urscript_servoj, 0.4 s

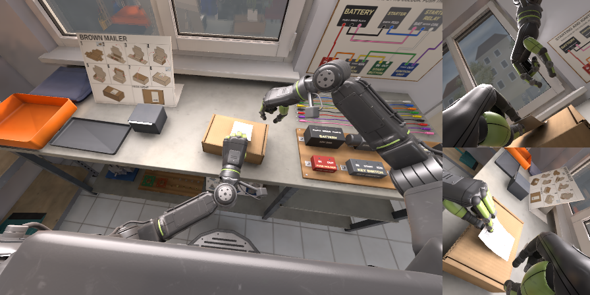R joints 58 37 -50 94 78 -74 -33, 525 -124 157, 13 -4 -99, 28 96 -1, 12, tips 15 28 125, 15 66 125, 6 44 74, -10 40 66, -22 39 60. L joints 9 10 -58 102 97 52 -93, 470 -33 105, 88 -10 -47, -47 5 -88, 0, tips 15 -42 125, 17 -54 125, 6 -44 68, -10 -41 61, -21 -40 55. Torso joints 396. Base. Head 6 56. Camera 93 6 593, 56 6 -83, 10 -100 0
servoj([1.0184, 0.6517, -0.8810, 1.6397, 1.3573, -1.2870, -0.5697]) # right
rq_move(224) # right
set_thumb([0.015, 0.028, 0.125]) # right
set_index([0.015, 0.066, 0.125]) # right
set_middle([0.006, 0.044, 0.074]) # right
set_ring([-0.010, 0.040, 0.066]) # right
set_little([-0.022, 0.039, 0.060]) # right
servoj([0.1491, 0.1763, -1.0082, 1.7816, 1.6968, 0.9064, -1.6175]) # left
rq_move(255) # left
set_thumb([0.015, -0.042, 0.125]) # left
set_index([0.017, -0.054, 0.125]) # left
set_middle([0.006, -0.044, 0.068]) # left
set_ring([-0.010, -0.041, 0.061]) # left
set_little([-0.021, -0.040, 0.055]) # left
set_torso([0.396])
set_base([0.000, 0.000, 0.0000])
set_head([0.0986, 0.9745])

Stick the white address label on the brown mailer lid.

rq_move(223) # right
set_middle([0.006, 0.043, 0.073]) # right
set_little([-0.021, 0.039, 0.059]) # right
servoj([0.1424, 0.1407, -1.0171, 1.7357, 1.6569, 0.9427, -1.5996]) # left
set_thumb([0.015, -0.047, 0.123]) # left
set_index([0.017, -0.050, 0.124]) # left
set_ring([-0.010, -0.041, 0.060]) # left
set_little([-0.021, -0.040, 0.056]) # left
set_base([0.000, 0.000, 0.0001])
set_head([0.1013, 0.9741])
